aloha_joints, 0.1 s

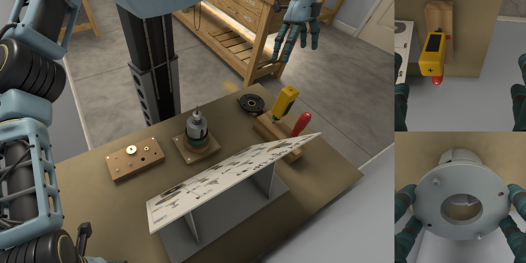R joints 42 50 -37 44 59 -70 -76, 518 -559 922, 12 -7 -99, 50 87 0, 83, tips 19 -47 131, 19 52 132, -19 50 132, -19 -49 132. L joints 64 60 -65 132 67 -90 -32, 426 183 1122, 30 -4 -95, 15 99 0, 112, tips 19 66 131, 19 -66 131, -19 -66 131, -19 66 131. Torso joints 855. Base. Camera 631 -408 1442, -43 42 -80, 67 74 2
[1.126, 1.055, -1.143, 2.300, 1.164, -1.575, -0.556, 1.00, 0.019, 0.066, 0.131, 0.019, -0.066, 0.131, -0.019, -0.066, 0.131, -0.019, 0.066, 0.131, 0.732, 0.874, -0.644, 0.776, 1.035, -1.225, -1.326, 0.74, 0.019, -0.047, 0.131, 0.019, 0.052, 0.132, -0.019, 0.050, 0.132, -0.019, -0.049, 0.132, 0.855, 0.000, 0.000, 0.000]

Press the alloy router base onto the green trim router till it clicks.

[1.125, 1.059, -1.142, 2.304, 1.165, -1.574, -0.555, 1.00, 0.019, 0.066, 0.131, 0.019, -0.066, 0.131, -0.019, -0.066, 0.131, -0.019, 0.066, 0.131, 0.681, 0.981, -0.613, 0.985, 1.065, -1.314, -1.233, 0.61, 0.018, -0.013, 0.126, 0.019, -0.003, 0.121, -0.019, -0.003, 0.119, -0.019, 0.002, 0.121, 0.855, 0.000, 0.000, 0.000]
